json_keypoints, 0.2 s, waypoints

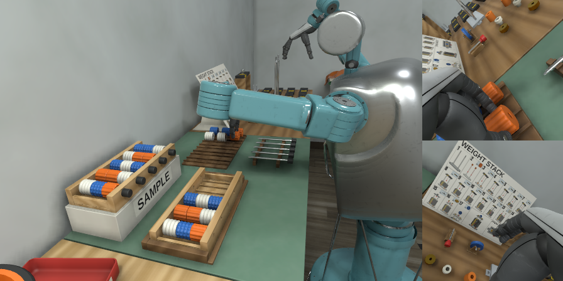R 441 -281 317, 0 0 -100, 100 0 0, 96, tips 15 -12 123, 21 106 124, 4 106 125. L 563 58 49, 0 0 -100, -30 95 0, 16, tips 15 -26 124, 15 -71 125, 6 -44 71. Base. Camera -10 939 447, 58 -73 -37, -80 -60 -7
{"right": {"points": [440.6, -281.2, 436.5, 382.6, -281.3, 316.5, 498.6, -281.3, 316.5], "thumb": [15.0, -12.0, 123.1], "index": [21.2, 105.6, 124.3], "middle": [4.0, 106.3, 125.3]}, "left": {"points": [563.0, 58.2, 169.3, 557.4, 75.3, 49.3, 568.3, 41.0, 49.3], "thumb": [15.4, -26.1, 123.9], "index": [15.4, -70.7, 125.1], "middle": [6.0, -43.5, 71.0]}, "base": [0.0, 0.0, 0.000]}

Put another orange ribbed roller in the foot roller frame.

{"right": {"points": [440.1, -281.6, 436.1, 382.2, -281.6, 316.0, 498.2, -281.7, 316.1]}, "left": {"points": [555.0, 73.2, 199.3, 551.7, 83.7, 79.3, 558.3, 62.9, 79.3], "thumb": [17.4, -45.9, 117.9], "index": [18.0, -50.4, 119.3], "middle": [6.0, -43.5, 69.7]}, "base": [0.3, -0.3, 0.000]}
